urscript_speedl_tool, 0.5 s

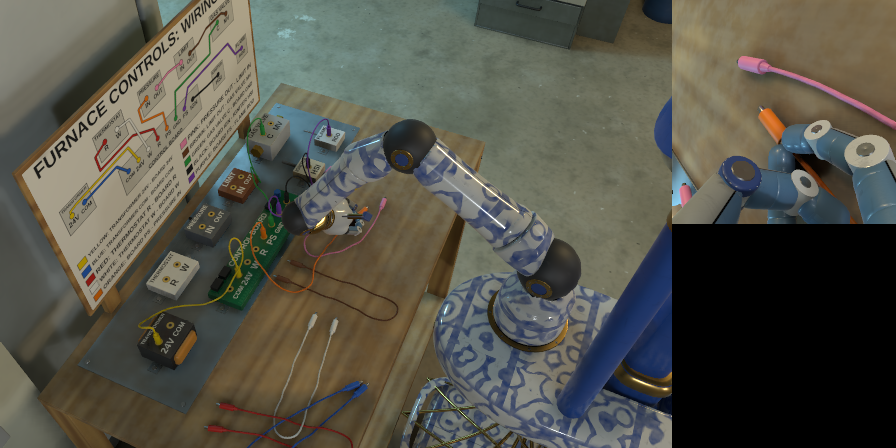R 57 1217 1028, 51 64 58, -42 77 -48, 14, tips 0 28 102, 8 3 144, -7 2 144. Base. Camera 2071, 1 77 63, 100 -1 0

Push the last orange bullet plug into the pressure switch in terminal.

speedl(in_tool([-0.030, -0.060, -0.099, -0.25, -0.17, 0.00]), a=5)
rq_move(237)
set_thumb([0.000, 0.000, 0.000])
set_index([0.000, 0.000, 0.000])
set_middle([0.000, 0.000, 0.000])
set_base([0.000, 0.000, 0.000])
